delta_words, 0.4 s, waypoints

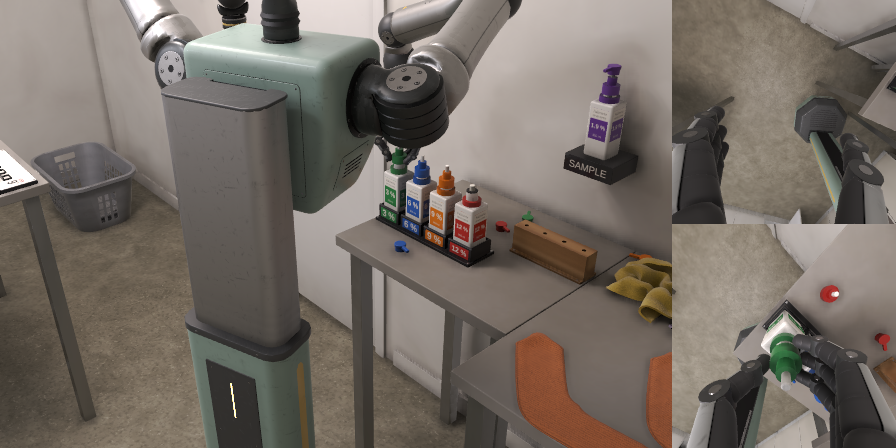R 130 693 1592, 0 100 0, 100 1 -5, 31, tips 0 -23 145, 23 19 146, 0 25 147, -23 18 146. L -260 563 1758, 0 100 0, 85 0 -53, 126, tips 0 76 145, 23 -74 147, 0 -74 147, -23 -74 147. Base. Camera 1720, -2 48 88, 100 3 0

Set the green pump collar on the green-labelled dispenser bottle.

R down 1 away 1 cw 54 close 14t500502500i500502501m500494499r500503500 L right 0 tipaway 0 B500500500
